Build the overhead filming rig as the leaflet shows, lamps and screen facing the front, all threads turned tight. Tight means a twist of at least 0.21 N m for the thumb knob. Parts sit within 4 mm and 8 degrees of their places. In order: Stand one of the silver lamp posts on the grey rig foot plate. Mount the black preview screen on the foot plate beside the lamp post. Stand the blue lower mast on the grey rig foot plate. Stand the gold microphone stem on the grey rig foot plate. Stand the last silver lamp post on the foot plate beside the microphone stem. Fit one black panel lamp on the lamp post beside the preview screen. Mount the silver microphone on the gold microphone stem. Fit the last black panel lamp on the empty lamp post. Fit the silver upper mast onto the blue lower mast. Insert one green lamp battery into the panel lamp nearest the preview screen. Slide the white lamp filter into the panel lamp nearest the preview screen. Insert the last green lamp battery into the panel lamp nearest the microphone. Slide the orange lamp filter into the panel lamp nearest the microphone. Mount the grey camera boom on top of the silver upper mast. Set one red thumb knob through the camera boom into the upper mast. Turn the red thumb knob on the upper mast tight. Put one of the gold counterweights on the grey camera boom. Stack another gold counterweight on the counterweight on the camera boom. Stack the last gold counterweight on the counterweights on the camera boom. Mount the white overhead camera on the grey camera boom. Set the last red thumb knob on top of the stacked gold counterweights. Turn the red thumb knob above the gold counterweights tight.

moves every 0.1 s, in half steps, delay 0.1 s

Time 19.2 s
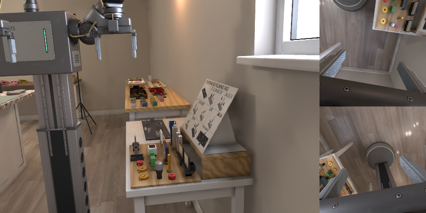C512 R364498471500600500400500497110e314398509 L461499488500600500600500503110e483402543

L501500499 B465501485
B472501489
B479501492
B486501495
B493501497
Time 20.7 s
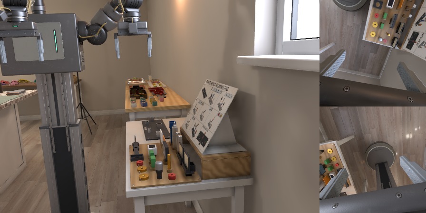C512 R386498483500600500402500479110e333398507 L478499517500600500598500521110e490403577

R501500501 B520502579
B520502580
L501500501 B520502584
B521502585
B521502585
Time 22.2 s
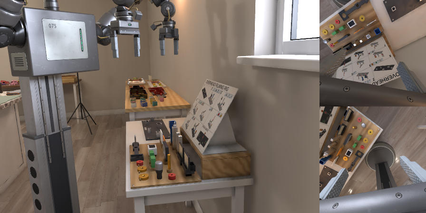C512 R469498513500600500444500417110e412398493 L511499601500600500556500583110e479403651

L499498496 B503501514
R496500496
L499500496
hold
hold
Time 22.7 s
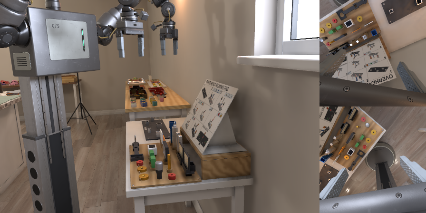C512 R471498514500600500447500415110e414398493 L511499604500600500553500585110e478403653

hold
R501500501
hold
hold
hold
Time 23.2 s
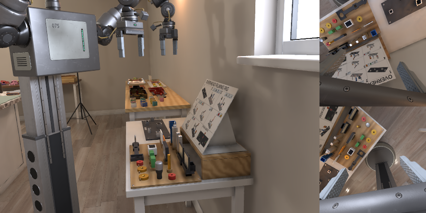C512 R472498515500600500447500415110e415398493 L511499605500600500553500585110e478403653

hold
hold
B503500500
B512500500
B520500498
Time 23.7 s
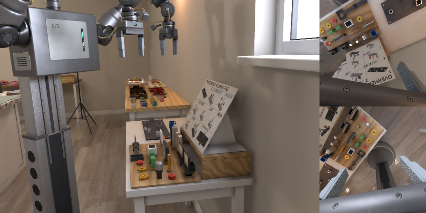C512 R473498516500600500448500415110e417398493 L511499606500600500552500586110e478403653

B519500493
hold
hold
hold
hold
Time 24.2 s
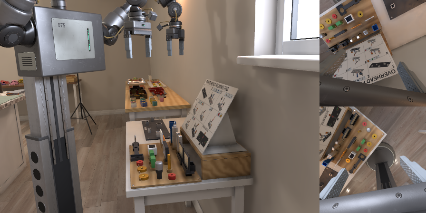C512 R478499510499600500446500416110e420398490 L517499600500600500553500585110e484403649

hold
hold
hold
hold
hold
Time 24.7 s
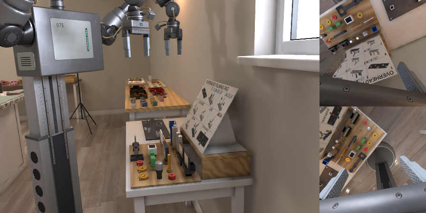C512 R478499512500600500447500415110e420398490 L517500602500600500553500585110e483403650

hold
hold
hold
L504502504
L508502512499496499500
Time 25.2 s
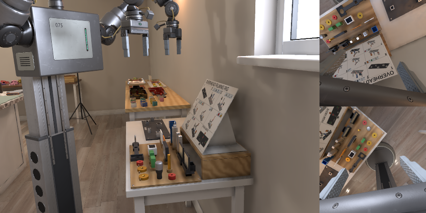C512 R477498512500600500447500415110e420398490 L516499602500600500553500585110e483403650

L508502523496494498500
L508502534494490497500
L509504547493488496500e482516548
L511508555492486497500e477522557
L511516561490484498500e476532567
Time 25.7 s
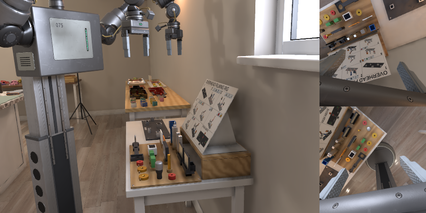C512 R477498512500600500447500415110e420398490 L518500611503600495546503589110e480406660

L508526564489484497500e476544573
L504536565487482498500
L496544562486484500500
L490556556486484502500
L485570545484488504500
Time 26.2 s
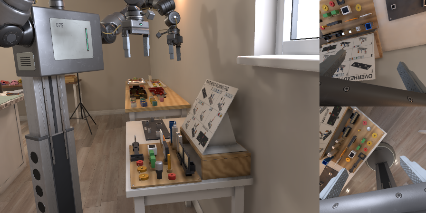C512 R477498512500600500447500415110e420398490 L519509626504599484533514593110e474421679

L481582529484492507500e491602566
L477592511483496508500e500616555
L473598489484500510500e510624543
L470600468484506510500e519626526
L466600447486514511500e534628509
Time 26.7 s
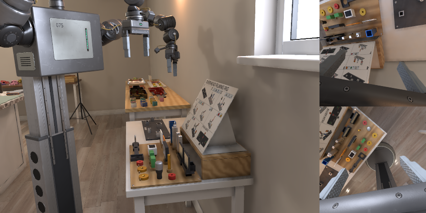C512 R477498512500600500447500415110e420398490 L513532627498595470529529591110e474448692

L464594430486520511500e543620493
L461588416488526508500
L461580404491532505500e560610459
L462568399494538503500e568596441
L466554397496542498500e574570427
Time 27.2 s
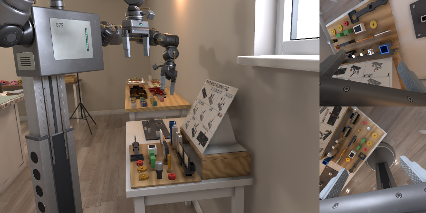C512 R477498512500600500447500415110e420398490 L504553607484592464547540579110e487476684

L467546402499544496500e574552418
L471536409503546492500e574538410
L477528420506546489500e573524400
L483520430509546486500e569506398
L493512443512546483500e562492403
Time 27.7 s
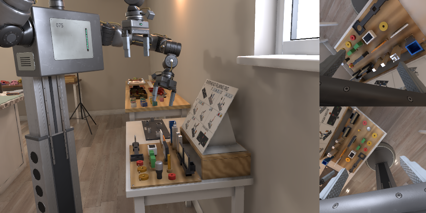C512 R477498512500600500447500415110e420398490 L498561586478594474576533556110e505484663

L500506453512544480500e555480404
L508502465513540479500e546470412
L512498472513536479500e539464416
L517496481513534479500e532460423
L520492486512530480500e524460436
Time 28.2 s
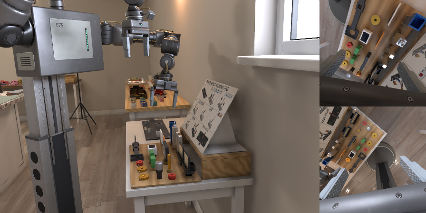C512 R477498512500600500447500415110e420398490 L500562577488599490594514530110e516477641

L521492491512524483500e518462444
L520490495510520485500e512472455
L518490496509516489500e509474461
L513494499506512492500e506480472
L507496499503506494500
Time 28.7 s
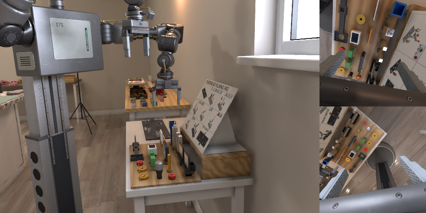C512 R477498512500600500447500415110e420398490 L505560576499600499599501514110e519470631

L503498500
hold
hold
L513514496500500500460e503498489
L527532491500500500460e503500483
Re499500501 L544554486500500500460e503514480
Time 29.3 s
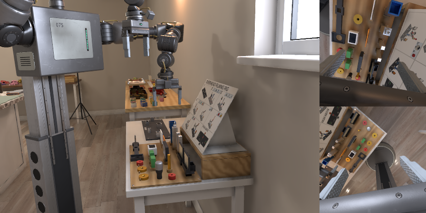C512 R477498512500600500447500415110e420398490 L507562575500600500599500513110e519469629

L551566487500500500460
L545580493500500500460
L531588498500502500460
L516590502500502500469
L506582500
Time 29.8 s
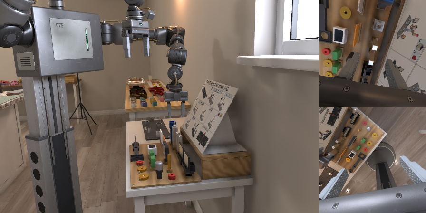C512 R477498512500600500447500415110e420398490 L517579573499600500599501513040e519480625

L500564500
L499544499
L500524500
hold
hold
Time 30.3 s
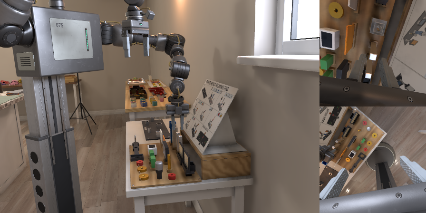C512 R477498512500600500447500415110e420398490 L517592574499600500599501512031e518487623

hold
L499522499500498497500
L499542499
L500554500
L501544499
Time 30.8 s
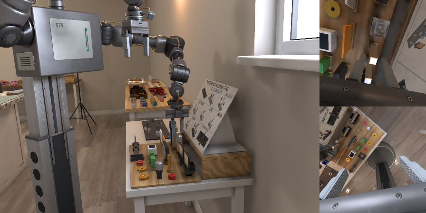C512 R477498512500600500447500415110e420398490 L517598573501600500599499513031e518491621

L500528500
hold
hold
hold
hold
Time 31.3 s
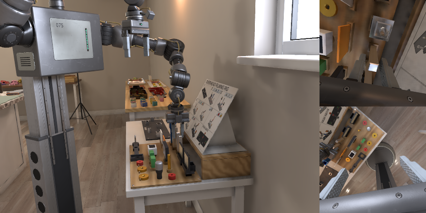C512 R477498512500600500447500415110e420398490 L517602573501600500599499513031e517494621

L500500500500500500470
hold
hold
hold
hold
hold
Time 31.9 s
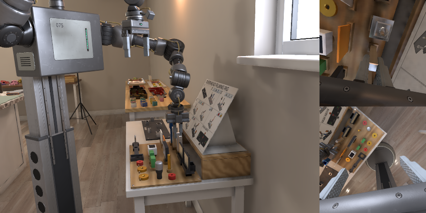C512 R477498512500600500447500415110e420398490 L517602573501600500599499513015e517494621

L500496500
L500476500
L500458500
L500462500
L499482501
hold
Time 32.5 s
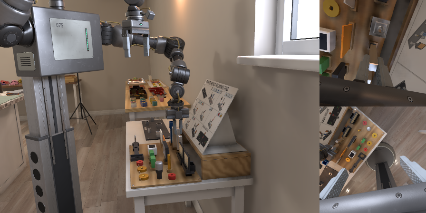C512 R477498512500600500447500415110e420398490 L517596574501600500599499513015e518490622

hold
hold
L500472500
L499438501
L498404504
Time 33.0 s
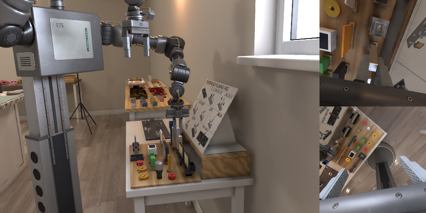C512 R477498512500600500447500415110e420398490 L517593573501600500599499513015e518487624

L497388511e506430530
L497380523e503420538
L493384539e497422549
L490396562e488432575
Re500500500 L487414582e477434589
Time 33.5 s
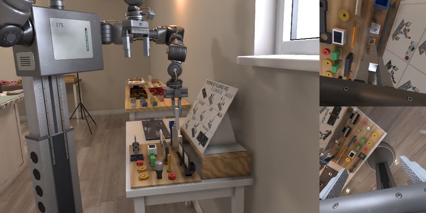C512 R477499512500600500447500415110e420398490 L516566579501600500599499513015e518470635

L483440604e465450605
L479466617e453476616
L477490624e442502624
L479506623e433514624
L479516623e423520620
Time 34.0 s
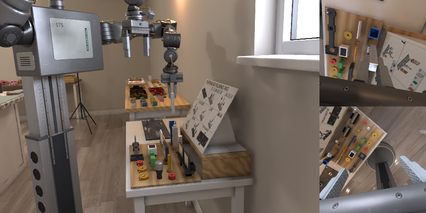C512 R477498512500600500447500415110e420398490 L511556605501600500599499513015e506465663

L477518621e415522611
L474520621
L472522621
L469524621
L469526618
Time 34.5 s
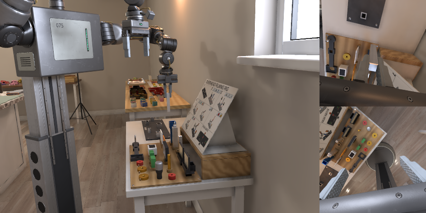C512 R477498512500600500447500415110e420398490 L505561634500600500599500513015e482471689

L467530617
L466534615e392504558
L465534617e397504546
L466534615
L467534614
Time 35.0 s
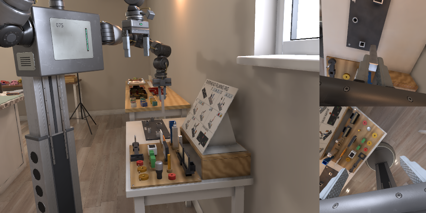C512 R477498512500600500447500415110e420398490 L497568663500600500599500513015e456474702

L469534615
L470534617e432506515
L470536617
L472536615
L470534617
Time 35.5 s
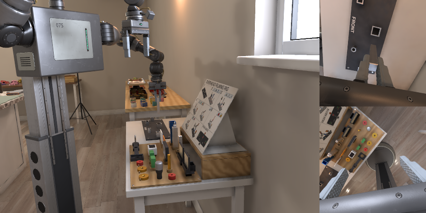C512 R477498512500600500447500415110e420398490 L489577691500600500599500513015e440474706

L472534618e479508504
L472534618501498501500e486510500
L473534614e501516499
L473534614
L475536613
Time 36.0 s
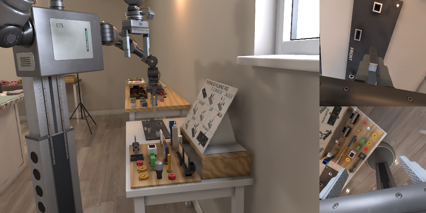C512 R477498512500600500447500415110e420398490 L482586719499600500599501514015e438477706

L476532606
L481528587e524538488
L487520562e510552488
L492512532e503542492
hold
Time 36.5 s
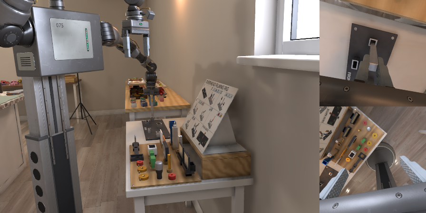C512 R477498512500600500447500415110e420398490 L477593741500600500599500514015e443486704

hold
hold
hold
hold
hold
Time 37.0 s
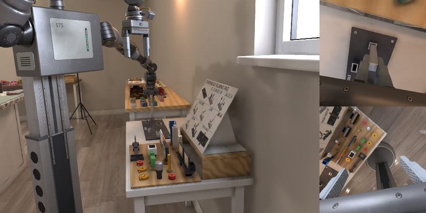C512 R477498512500600500447500415110e420398490 L477593741500600500599500514015e443487704

L499502499
L499506499499502499500
L499510499
L500512500
L500512500
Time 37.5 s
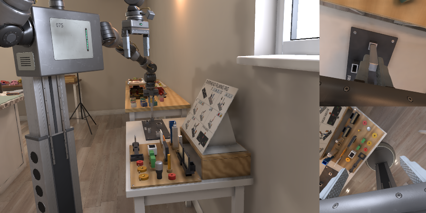C512 R477498512500600500447500415110e420398490 L477595741500600500599500513015e443489703

L500512500
L500512500503500500500
L500512500
L500510500
L499512501
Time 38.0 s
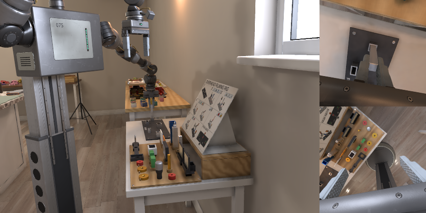C512 R477498512500600500447500415110e420398490 L477598741500600500599500513015e443494702

L500512500
L500512500
L501512501
L501512501
L500512500
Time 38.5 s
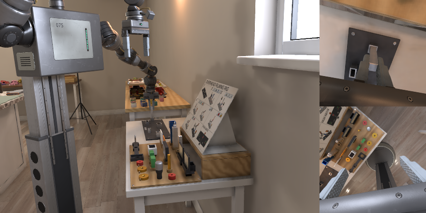C512 R477498512500600500447500415110e420398490 L477601741500600500599500513015e444499700

L500510500
hold
L499502501
hold
hold
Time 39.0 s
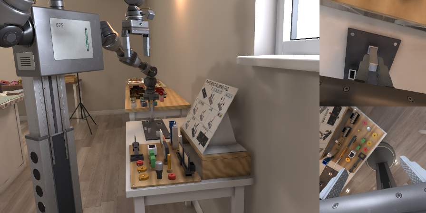C512 R477498512500600500447500415110e420398490 L477602741500600500599500513015e445501699

L500500500500500500519
hold
Le502510496
hold
hold
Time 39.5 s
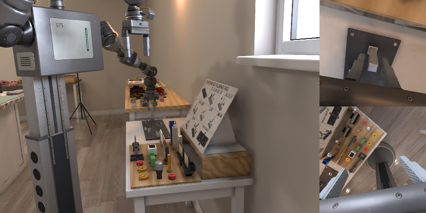C512 R477498512500600500447500415110e420398490 L477603741500600500599500513034e445502699

hold
L500496500
L500474500e481494507
L500450497e461482515
L499432470
L502432438
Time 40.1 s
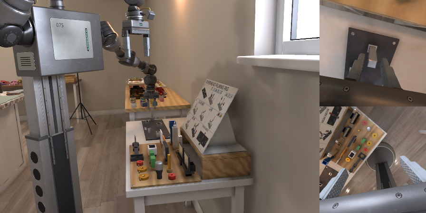C512 R477498512500600500447500415110e420398490 L477597740500600500599500513034e438499701

L504442408e423470515
L507458391e443464513
L507472380e466454513
L509482376e483460511
L507486374e496470507
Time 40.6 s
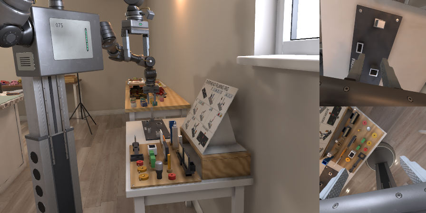C512 R477498512500600500447500415110e420398490 L479585717500600501599499513034e425490705

L507490374e508486503
L506492373e525480503
L507494374e538486502
L507496374e548496498
L510498374
